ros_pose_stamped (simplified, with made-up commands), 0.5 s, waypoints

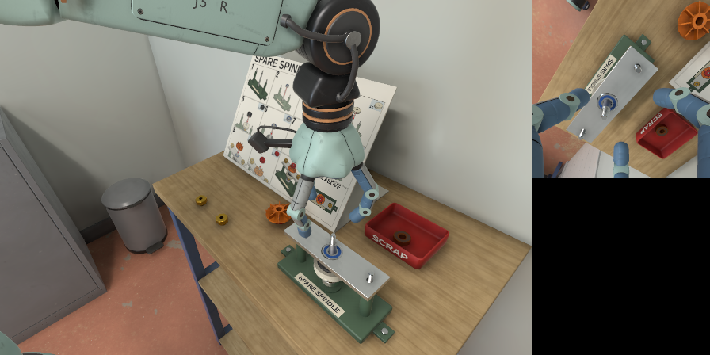R 448 -173 160, 0 1 -100, 99 13 0, 74, tips 0 -45 147, 39 23 146, -39 23 146. Base. Camera 183 -404 486, 47 65 -59, 77 -63 -9
pose: {position: {x: 0.4481, y: -0.1734, z: 0.1600}, orientation: {x: -0.658, y: -0.753, z: -0.002, w: 0.001}}
gripper: {position: 0.0741}
thumb: {thumb_x: 0.0000, thumb_y: -0.0450, thumb_z: 0.1467}
index: {index_x: 0.0391, index_y: 0.0225, index_z: 0.1463}
middle: {middle_x: -0.0389, middle_y: 0.0225, middle_z: 0.1464}
base: {forward: 0.0000, left: 0.0000, turn_left: 0.000}

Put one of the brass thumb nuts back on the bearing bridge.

pose: {position: {x: 0.4128, y: -0.0158, z: 0.1038}, orientation: {x: -0.426, y: -0.905, z: -0.001, w: 0.002}}
gripper: {position: 0.0745}
thumb: {thumb_x: 0.0000, thumb_y: -0.0448, thumb_z: 0.1466}
index: {index_x: 0.0389, index_y: 0.0222, index_z: 0.1463}
middle: {middle_x: -0.0394, middle_y: 0.0231, middle_z: 0.1464}
base: {forward: -0.0001, left: -0.0001, turn_left: 0.000}
